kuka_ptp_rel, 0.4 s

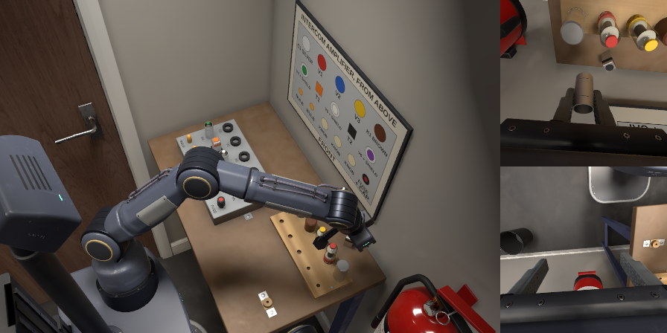R joints -19 -7 -18 107 -22 80 4, 329 -301 222, 0 1 -100, -3 100 1, 110. L joints -32 56 -6 55 -30 58 41, 656 -40 153, 44 1 -90, -3 100 0, 27. Torso joints 495. Camera 166 -464 1224, 23 56 -80, 92 -39 0

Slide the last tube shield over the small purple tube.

R: PTP_REL {A1 0.03, A2 0.05, A3 -0.04, A4 0.02, A5 0.01, A6 -0.08, A7 -0.04}
L: PTP_REL {A1 2.35, A2 -14.88, A3 0.28, A4 19.16, A5 -2.47, A6 -5.09, A7 0.35}
L: GRIP(0.0)
